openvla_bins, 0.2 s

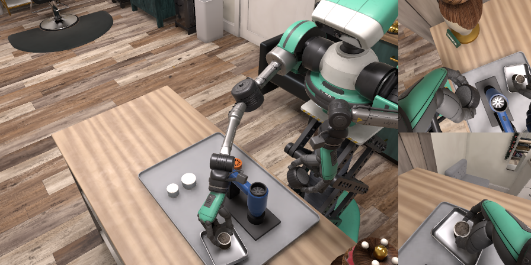R 72 312 1009, 38 89 27, -76 46 -45, 22, tips 14 21 124, 15 71 125, 6 45 62, -10 43 56, -22 42 51. L 278 124 937, -52 39 76, -55 -83 4, 52, tips 16 -13 124, 24 -79 125, 6 -81 125, -10 -43 56, -22 -42 51. Base. Camera 957, -6 -75 -66

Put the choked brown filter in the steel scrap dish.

129 132 131 128 128 128 18 128 128 128 128 128 128 128 128 128 128 128 128 128 128 128 128 128 128 128 128 128 98 128 128 128 128 128 128 128 128 128 128 128 128 128 128 128 128 128 128
